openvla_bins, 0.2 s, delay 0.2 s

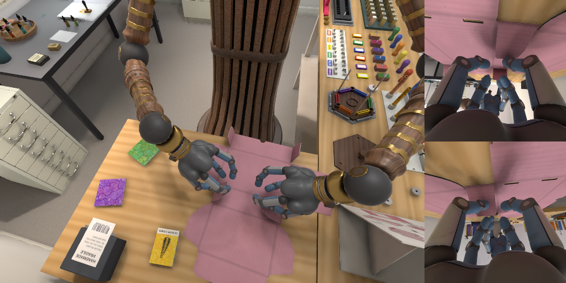R 38 126 697, 64 57 51, 74 -63 -24, 42, tips 0 -33 181, 30 0 179, 0 29 179, -29 0 179. L 160 158 669, -56 24 79, 37 93 -2, 45, tips 0 36 182, 30 0 179, 0 -29 179, -29 0 179. Base. Camera 728, -5 -53 -85

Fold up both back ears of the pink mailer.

130 130 131 125 125 125 54 128 129 128 128 128 128 128 128 128 128 128 128 126 129 132 125 129 132 61 128 125 126 128 128 128 128 128 128 128 128 128 128 128 128
